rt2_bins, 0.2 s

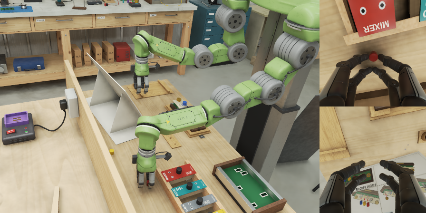R 479 -284 126, 0 0 -100, 14 99 0, 33, tips 18 -24 146, 18 24 147, -18 24 147, -18 -24 147. L 644 198 17, 0 0 -100, 25 97 0, 19, tips 18 19 147, 18 -16 147, -18 -8 147, -18 7 147. Base. Camera 955 866 837, -38 -75 -54, -91 41 8

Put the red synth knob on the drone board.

0 128 128 128 128 128 128 189 128 128 128 128 128 128 128 128 128 128 128 128 128 128 128 128 128 128 253 128 122 126 128 136 124 128 135 124 128 120 124 128 128 128
